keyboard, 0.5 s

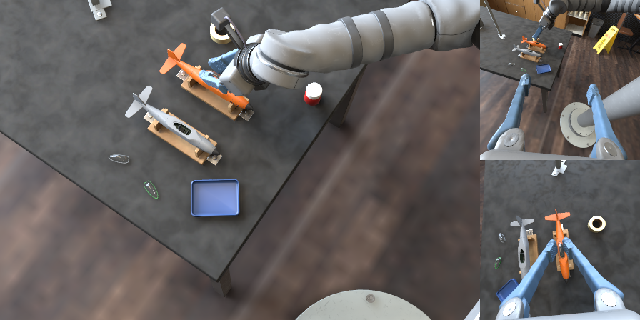R -56 1066 519, -47 82 32, 56 0 83, 13. L -79 912 19, 35 50 79, 91 0 -41, 124. Camera 1168, -1 95 31, 100 1 0

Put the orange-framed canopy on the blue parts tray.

R> r9 s11 q1 x2
